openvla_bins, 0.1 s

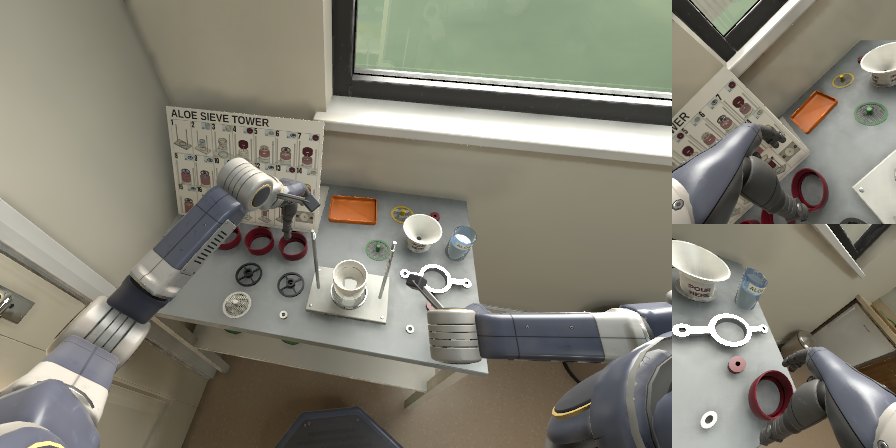R 253 228 622, 0 62 78, 87 -39 31, 92, tips 15 -6 125, 24 101 125, 7 100 125, -10 40 66, -21 39 59. L -93 -15 706, 1 62 78, -32 74 -59, 92, tips 15 6 124, 24 -101 125, 6 -100 125, -10 -40 66, -21 -39 60. Base. Head -5 52. Camera 683, 0 -62 -79

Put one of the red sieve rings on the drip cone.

128 128 128 128 128 128 244 128 128 128 128 128 128 128 128 128 128 128 128 128 128 128 113 133 137 128 128 128 243 128 128 128 128 128 128 128 128 128 128 128 128 128 128 128 128 128 128 128 128
